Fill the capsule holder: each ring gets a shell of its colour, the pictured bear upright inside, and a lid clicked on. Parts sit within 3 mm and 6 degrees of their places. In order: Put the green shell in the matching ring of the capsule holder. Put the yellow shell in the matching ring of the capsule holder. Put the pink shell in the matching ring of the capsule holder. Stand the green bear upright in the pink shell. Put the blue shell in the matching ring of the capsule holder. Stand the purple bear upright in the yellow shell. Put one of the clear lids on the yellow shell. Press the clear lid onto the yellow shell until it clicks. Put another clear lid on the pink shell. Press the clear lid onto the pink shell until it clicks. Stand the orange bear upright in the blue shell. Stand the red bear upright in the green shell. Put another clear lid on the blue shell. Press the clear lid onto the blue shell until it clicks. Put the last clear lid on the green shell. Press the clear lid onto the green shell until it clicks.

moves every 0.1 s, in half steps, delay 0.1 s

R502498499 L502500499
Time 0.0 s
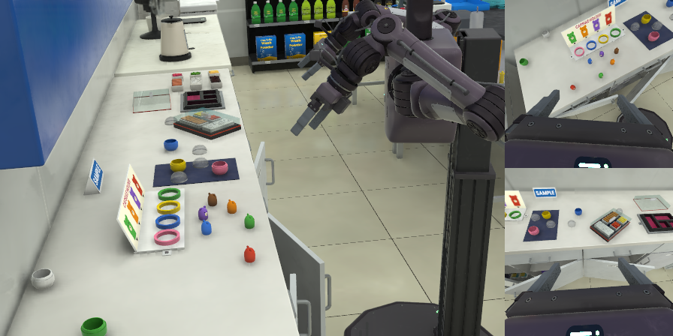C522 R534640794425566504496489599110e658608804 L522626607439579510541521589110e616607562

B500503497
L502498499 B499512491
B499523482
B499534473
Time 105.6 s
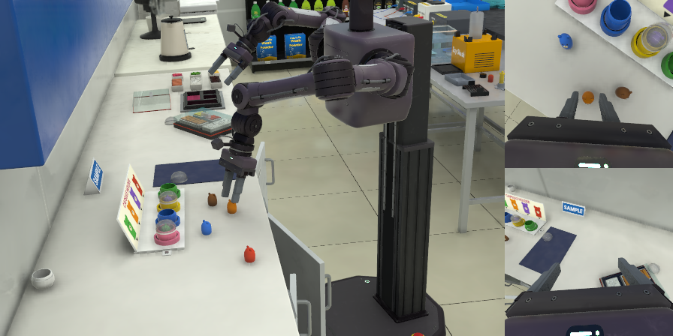C522 R461640789431566469450489586110e567608854 L472690650473594481442500582039e542599617

hold
L503498501
L503498501500500500481
hold
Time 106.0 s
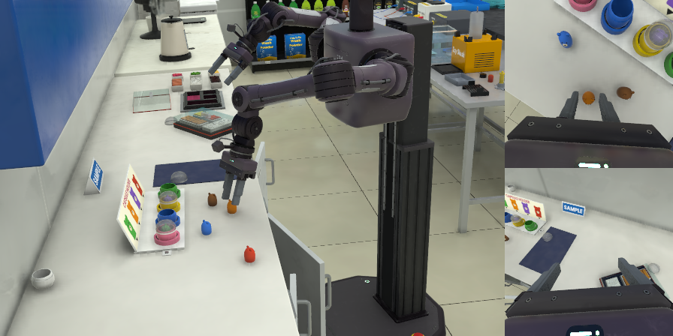C522 R461640789431566469450489586110e568608855 L473691650473594481442500582039e542600617

hold
hold
hold
hold
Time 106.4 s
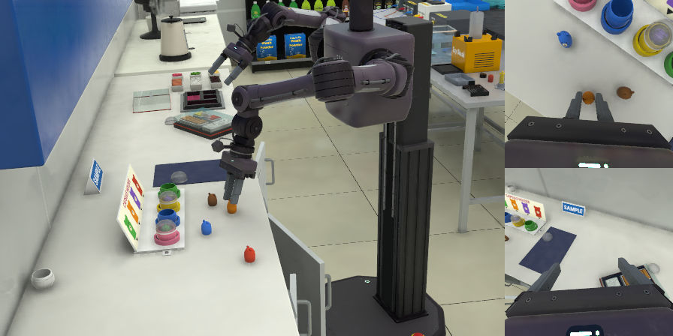C522 R461640789431566469450489586110e567608855 L473691650473594481442500582024e542600617

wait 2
L496480497500504500494
L487460493500508500500
L461446484500516500500
L436442474500526500500
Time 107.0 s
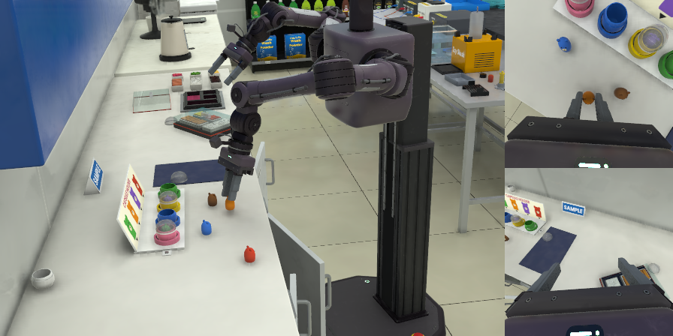C522 R461640789431566469450489586110e567608855 L471687650472594481445500583023e543598617

L415452469500530500500e485484519
L405466463501532502500e472486530
L401476463499532503500
L402484462499530503500
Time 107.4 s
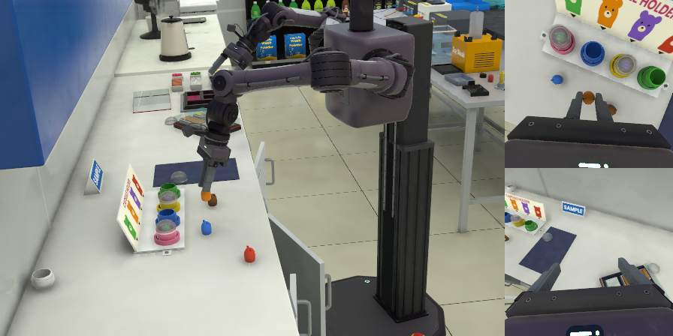C522 R461640789431566469450489586110e567608855 L453677643469594488464500593023e540594621

L411498464500530500500
L422506470500530500500
L450516480499520503500
L479520490499508503500
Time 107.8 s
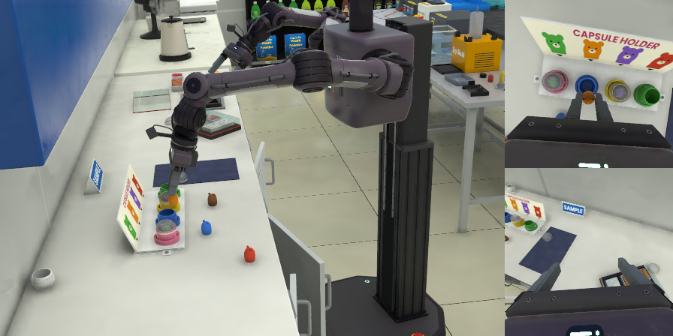C522 R461640789431566469450489586110e568608854 L433676636468595496487500599023e529597632

L497516495
L501510497
hold
hold
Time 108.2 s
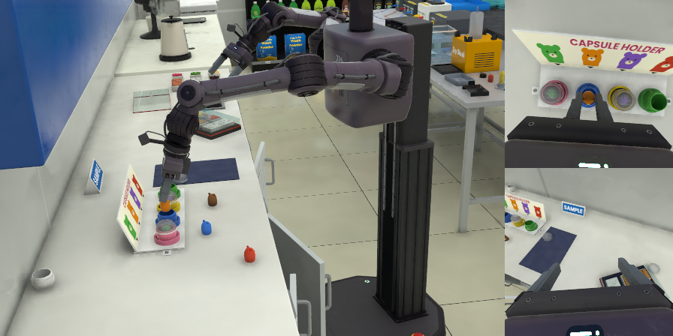C522 R461640789431566469450489586110e568608854 L429680634467594496490500600023e527600634

hold
hold
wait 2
L506498499
hold
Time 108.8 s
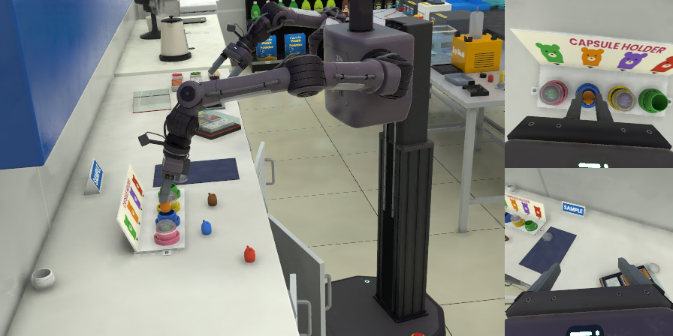C522 R461640789431566469450489586110e568608854 L429680635467594496490500600023e527600634

hold
hold
L504512500
L504526500
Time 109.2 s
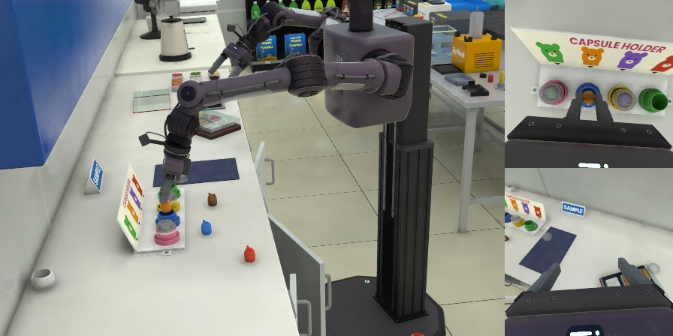C522 R461640789431566469450489586110e568608854 L429680635467594496490500599023e527600634

L504532498
L504530498
L504522500
L504514500
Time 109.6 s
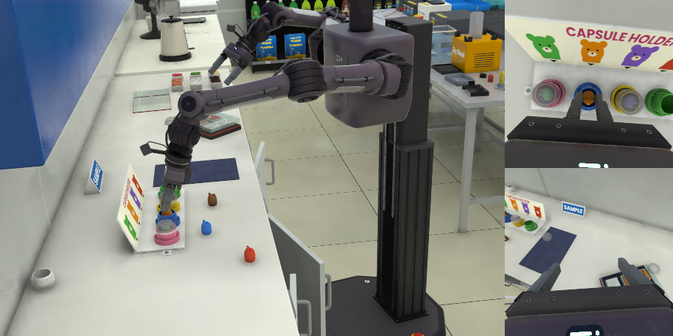C522 R461640789431566469450489586110e568608854 L430687635467594496490500599023e526603633

hold
hold
hold
L504498498500502500510
hold
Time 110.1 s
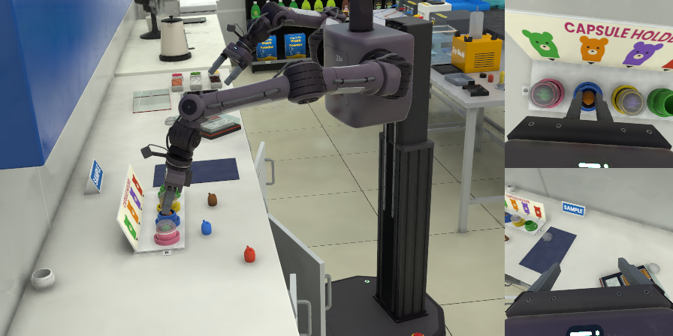C522 R461640789431566469450489586110e568608854 L430688635467594496490500599023e526604633

hold
hold
hold
hold
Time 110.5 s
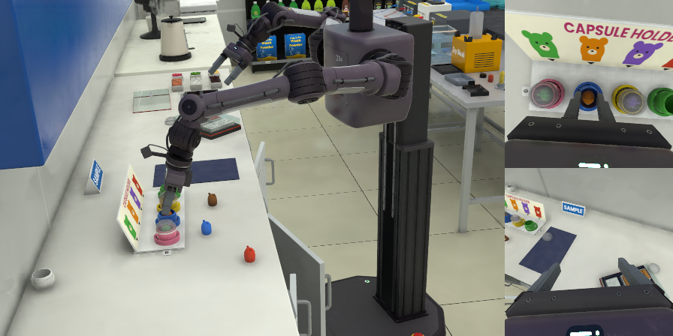C522 R461640789431566469450489586110e568608854 L430688635467594497491500600033e526604633

hold
hold
L505482497
L513464491500498500500
L533454472500494500500
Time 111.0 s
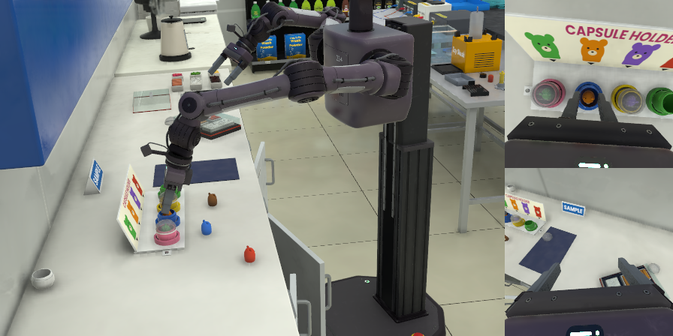C522 R461640789432566469450489586110e568608854 L430686634467594497491500600033e527604633

L554454453500488500506
L570468438500486500500
L576484433501488502500
L577494430501488502500
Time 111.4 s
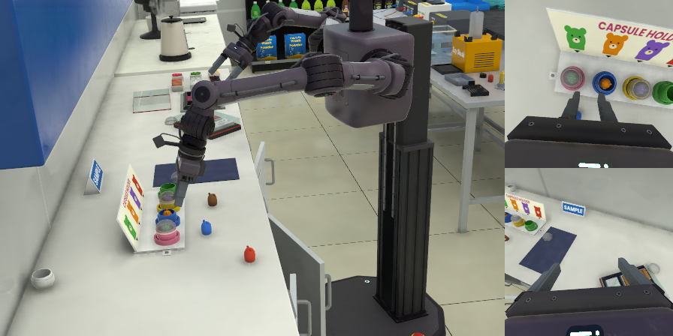C522 R461640789431566469450489586110e568608854 L442678623467594493482501598034e536598623

L576498433500488500500e566492453
L578502432500488500500
L578502432500488500500
L578502432502488499500
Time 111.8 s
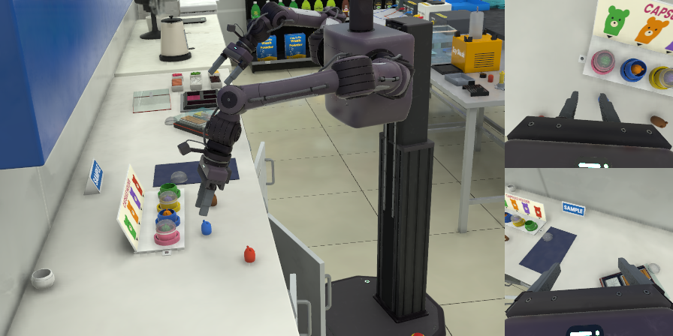C522 R461640789431566469450489586110e568608854 L457678610466594491474500597039e553597611

L578502432500488500500
L578504432500486500500
L574508434500486500500
L565514443500488500500
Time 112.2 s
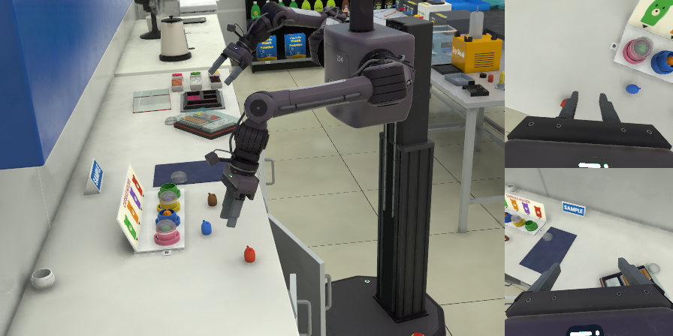C522 R461640789431566469450489586110e567608854 L476679593467594488464500593039e569599603

L554522455500490500500
L535524471
L518522487499498498500e506502499
L505512497
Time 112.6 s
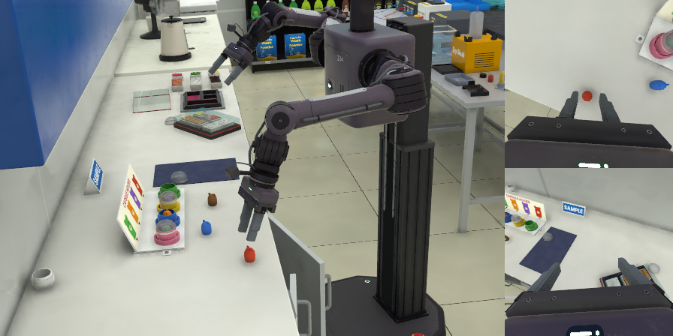C522 R461640789431566469450489586110e567608855 L485684584468594486458499591039e580604600

L501502502
L501498502
hold
hold
